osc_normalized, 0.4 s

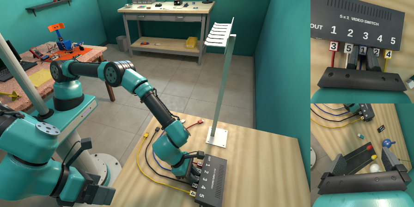R 647 -299 275, 56 38 -74, 83 -31 47, 94. L 859 -50 25, 65 -1 -76, -1 -100 0, 22. Camera 897 -426 736, -33 69 -64, 92 37 -8

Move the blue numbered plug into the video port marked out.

[0.000, 0.000, 0.000, 0.000, 0.000, 0.000, -1.00, 0.003, 0.003, -0.003, 0.000, 0.000, 0.000, 0.99]
